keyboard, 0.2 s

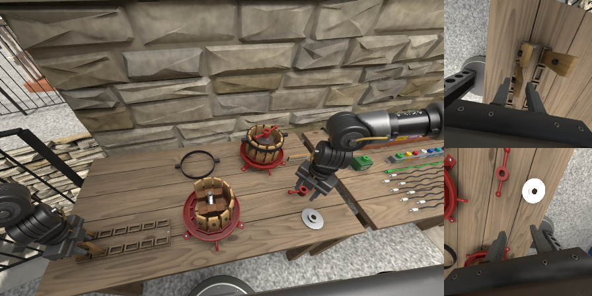R 306 563 308, -1 100 -1, 65 0 -76, 50. L -471 645 153, 0 100 0, -18 0 98, 33. Base. Camera 774, 0 73 69, 100 0 0

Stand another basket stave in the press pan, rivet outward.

L> x33
